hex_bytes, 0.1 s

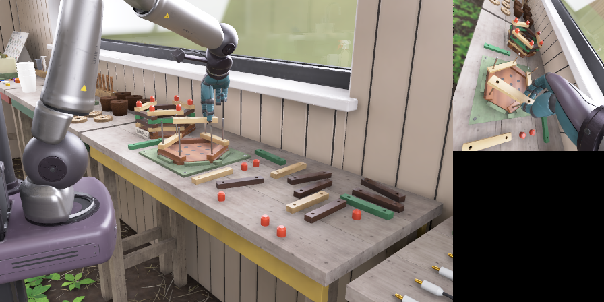R -50 280 1126, -2 100 -3, -17 3 98, 15, tips 15 35 125, 22 65 126, 3 66 126, -10 40 66, -22 39 60. Base. Camera 422, 0 32 95, 100 1 0

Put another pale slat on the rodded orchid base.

7F980483E800800800FE7800800800800800800800800800800800800800800800800800800
